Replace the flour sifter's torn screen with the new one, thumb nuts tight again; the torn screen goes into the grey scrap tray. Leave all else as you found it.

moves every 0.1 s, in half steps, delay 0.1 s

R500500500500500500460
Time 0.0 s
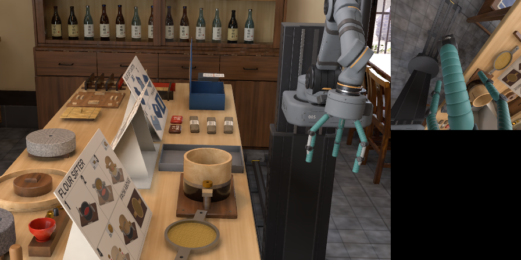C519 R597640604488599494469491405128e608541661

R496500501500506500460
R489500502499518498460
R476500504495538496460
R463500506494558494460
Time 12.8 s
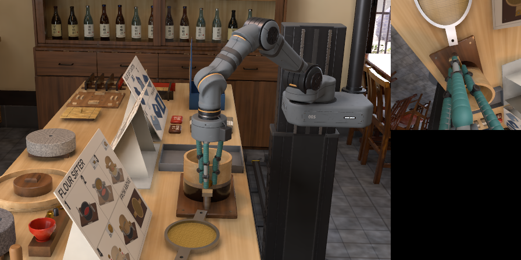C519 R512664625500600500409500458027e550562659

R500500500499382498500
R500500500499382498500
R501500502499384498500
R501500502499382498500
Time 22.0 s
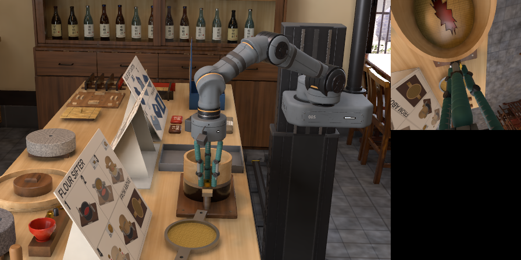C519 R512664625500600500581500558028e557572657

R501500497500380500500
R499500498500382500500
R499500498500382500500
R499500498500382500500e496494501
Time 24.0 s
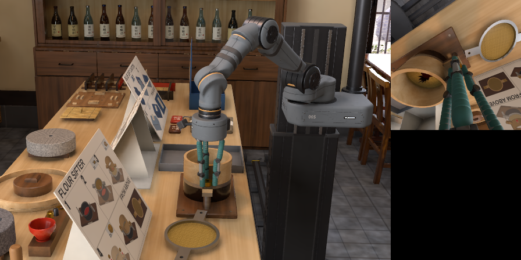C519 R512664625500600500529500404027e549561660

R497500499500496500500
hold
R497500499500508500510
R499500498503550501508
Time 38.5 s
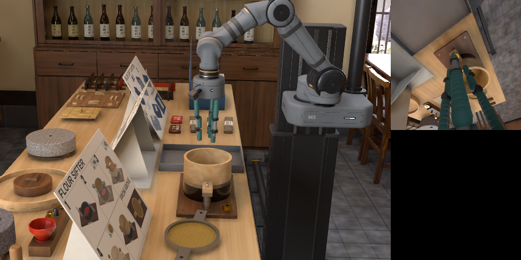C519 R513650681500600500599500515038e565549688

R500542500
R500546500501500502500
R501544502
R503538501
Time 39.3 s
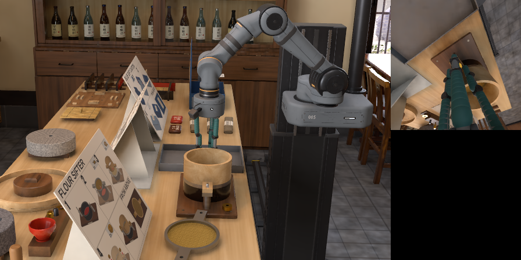C519 R514665681500600500599500513038e560555687

R498500501492596498500
R501500502495598496500
R500500500497600495500
R500500500499600496500
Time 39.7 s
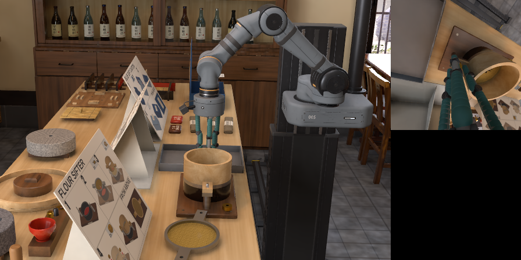C519 R514665681500600495587498450035e560555689

R500500500504600495500
R500500500508594497487
R501500497509558499500
hold
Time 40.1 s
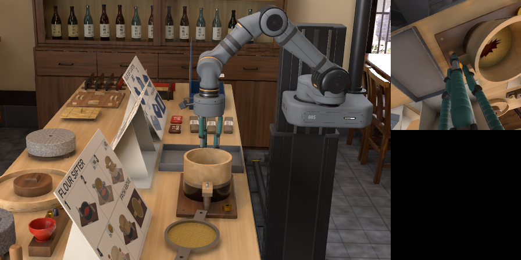C519 R514665681499600498530498405035e561556688

R500500500503502501500
R501500502502500499500
hold
R501500502500500500492
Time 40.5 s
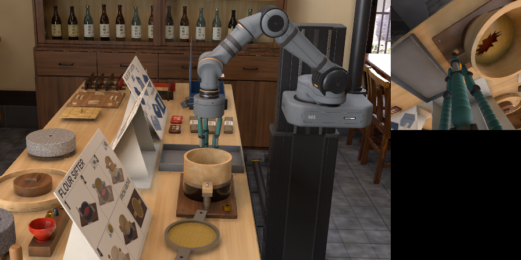C519 R513665681499600500521500402028e561556687

hold
hold
R501500502500452500500e503502501
R500498500500404500500
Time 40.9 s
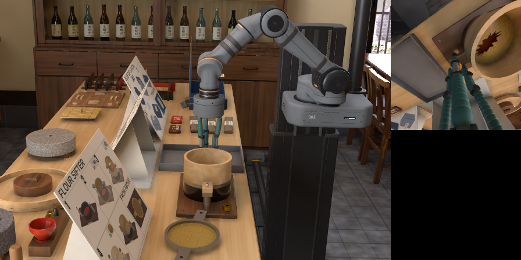C519 R513665681500600500521500402027e561556687

R501498502500388500500
R501498502500388500500
R501498502500390500500
R501498502500388500500
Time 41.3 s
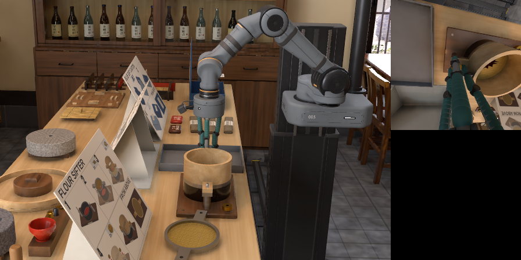C519 R514665681500600500584500445027e561556687

R498498501500386500500
R498498501500388500500
R498498501500386500500
R498498501500388500500
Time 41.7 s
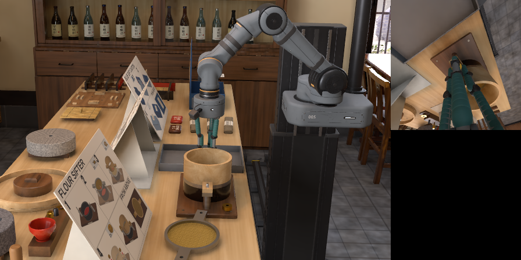C519 R514665681500600500597500526027e559554687

R498498501500388500500
R498498501500388500500
R498498501500388500500
R498498501500388500500
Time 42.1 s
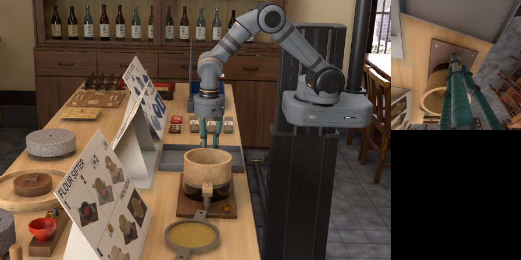C519 R514665681500600500544500590027e558553687

R498498501500388500500e500500500
R498498501500388500500
R498498501500386500500
R497498499500386500500
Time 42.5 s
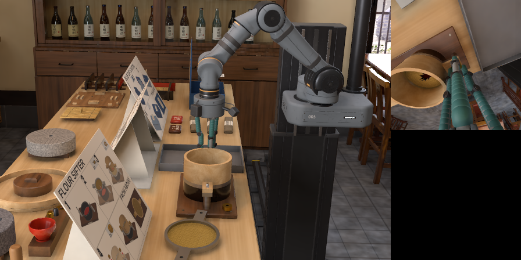C519 R514665681500600500463500593027e558552687

R499498498500388500500
R500498500500390500500
R500498500500388500500
R500498500500386500500
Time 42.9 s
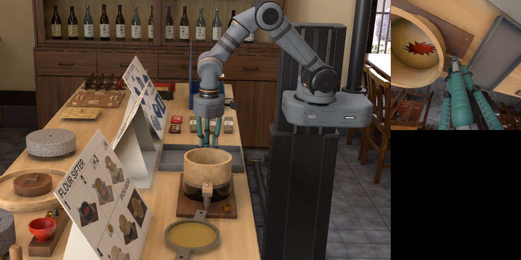C519 R514665681500600500406500533027e556551687

R500498500500388500500
R500498500500390500500
R500498500500388500500
R500498500500386500500
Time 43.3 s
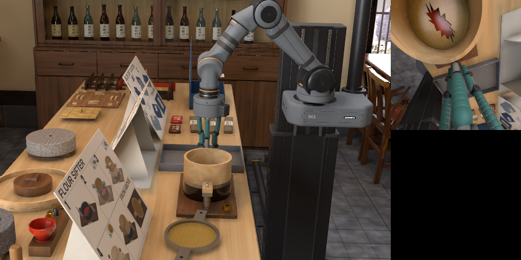C519 R514665681500600500412500452027e555550687

R500498500500388500500
R501498502500396500500
R501498502500436500500
R501498502500476500500
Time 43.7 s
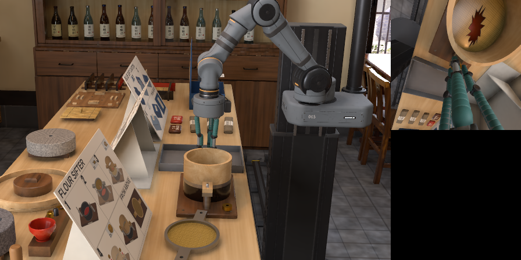C519 R513665681499600500476500403027e553548688

hold
hold
R501498502496550498510
R501498502493600497508
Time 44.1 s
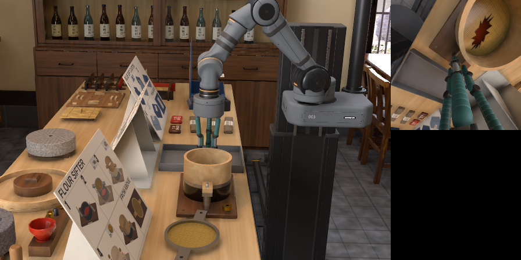C519 R513665681499600500487500401027e553548688

R500500500493618497500e512508507
R499500498495620496500
R502500499497620495500
R498500501499620496500
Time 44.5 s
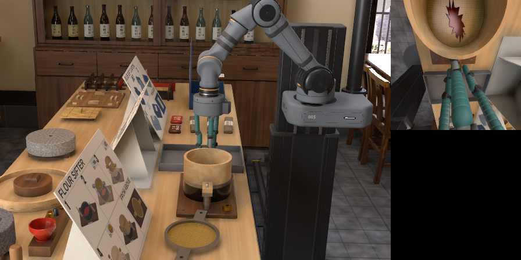C519 R514665681500600495419497441035e555549689

R498500501501616494500
R502500499500618493500
R500500500500620493500
R500500500500618493500
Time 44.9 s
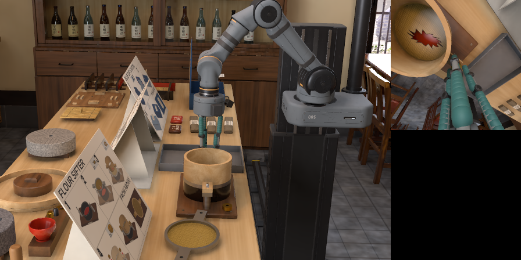C519 R514665681500600495404501526035e556550689

R500500500501618494500
R500500500499620496500
R502500499499620496500
R500500500500620493500
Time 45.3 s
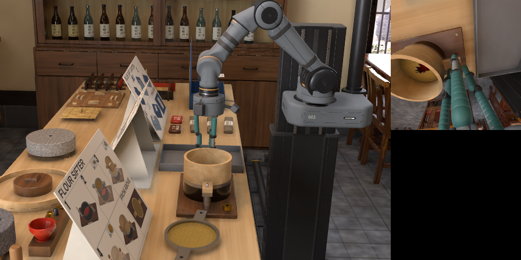C519 R514665681500600495460504591035e557551689

R499500498500618493500
R499500498501620494500
R500500500501618494500
R500500500499618496500
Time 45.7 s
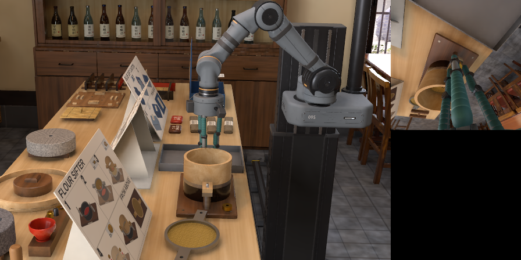C519 R513665681500600495547504588035e557552689

R500500500499618496500
R500500500501620494500
R500500500500620493500
R500500500501618494500
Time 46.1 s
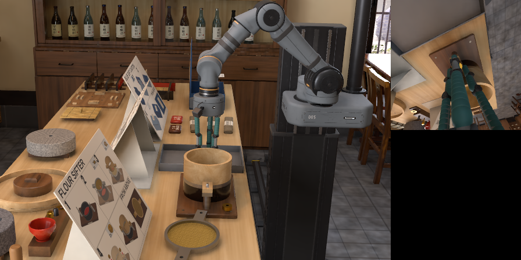C519 R513665681500600495598501519035e558553689

R500500500505618497500
R502500499508604497487
R502500499507522500500
R500500500506430501500
